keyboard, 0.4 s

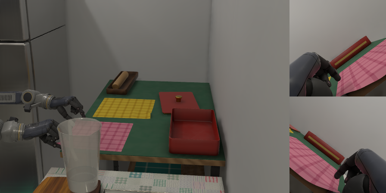R -287 574 1177, 71 70 10, 69 -72 10, 14, tips 15 26 125, 16 67 126, 6 43 74, -10 40 66, -22 39 60. L -266 572 1384, 69 69 -22, -66 72 21, 17, tips 15 -24 124, 16 -70 125, 6 -43 74, -10 -40 66, -21 -39 59. Base. Camera 590, 0 32 95, 100 0 0

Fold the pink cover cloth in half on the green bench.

R> a4 f2 x13 thumb -1 8 0 index 0 -8 0 L> a4 f2 w1 x9 thumb -1 -5 0 index -1 6 0
